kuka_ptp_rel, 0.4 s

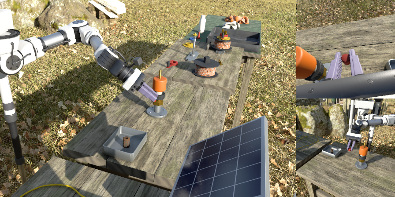R joints -59 100 88 122 133 59 -72, 833 -43 125, 82 -11 -56, -14 -99 0, 18. Torso joints 526. Camera 865 -1024 612, -5 89 -45, 99 8 6

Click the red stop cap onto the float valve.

PTP_REL {A1 -2.77, A2 6.14, A3 -7.81, A4 -4.42, A5 -10.42, A6 4.80, A7 2.43}
GRIP(8.8)
